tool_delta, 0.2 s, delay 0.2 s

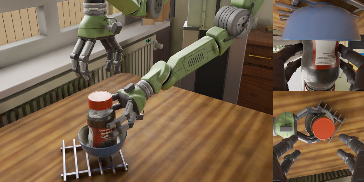R -103 298 736, 0 99 -11, -69 -8 -72, 81, tips 18 -49 146, 18 48 146, -18 48 146, -18 -49 147. L -98 442 711, -71 30 -64, 66 -1 -75, 63, tips 18 43 146, 18 -36 146, -18 -39 146, -18 47 147. Camera 1319, 0 44 90, 100 0 0

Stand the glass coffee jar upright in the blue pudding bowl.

R523517527509492501501i500500500m500500500r500500499 L505499501500500500486t500464490i500548479m500552478r500446483
